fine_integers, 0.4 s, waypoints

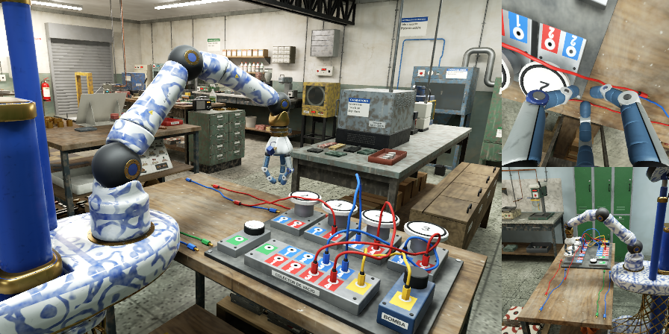R 573 -112 1007, -1 -6 -100, 19 98 -6, 20, tips 0 -19 145, 14 8 144, -15 9 144. Base. Camera -369 -773 1363, 74 62 -26, 65 -76 3
57253,-11152,100657,-3071,-31201,1015,1953,0,-1949,14467,1422,819,14419,-1506,870,14419,0,0,0

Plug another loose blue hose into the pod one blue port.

60541,-5749,93657,1843,-31407,1707,2863,0,-2237,14699,1972,1103,14697,-1949,1151,14691,-1,-10,-2
